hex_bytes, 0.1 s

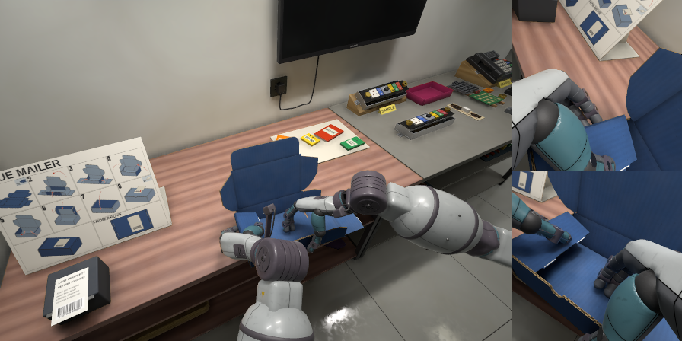R 108 667 405, -27 91 -32, -61 10 79, 72, tips 22 11 153, 30 106 155, 8 100 151. L -54 634 408, 13 64 75, 96 -27 6, 48, tips 24 -21 153, 30 -90 154, 6 -90 155. Base. Camera 697, -3 69 72, 100 4 0

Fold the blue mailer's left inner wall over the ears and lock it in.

8038028118008008005EE7F87F080080080080080080080082A7EE81477D7788B69087E77DC80180081880080080D801800800800
